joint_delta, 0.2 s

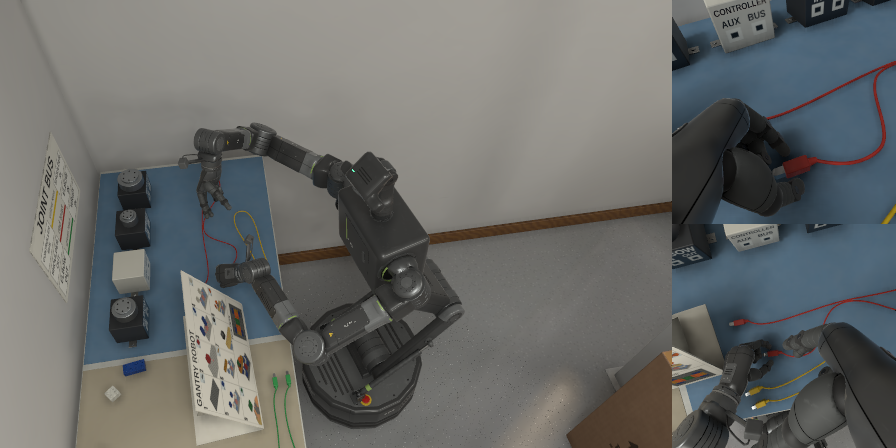R joints 93 59 -51 98 -78 111 -72, 433 -268 293, -14 74 -66, 45 -54 -71, 96, tips 15 -12 123, 24 106 124, 6 106 125, -10 40 66, -21 39 60. L joints 69 2 -80 88 -137 58 -103, 442 -216 22, -20 -44 -87, -93 35 4, 15, tips 15 -26 125, 15 -68 125, 6 -44 74, -10 -40 66, -22 -39 60. Torso joints 276. Base. Camera 606 848 1652, -28 -54 -79, -90 43 3

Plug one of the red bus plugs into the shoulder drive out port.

Rt500500500i500499500m500500500r500499499l500500500 L497499498497496496501499t500500500i500500499m500500499r500500499l500500500 B500500500
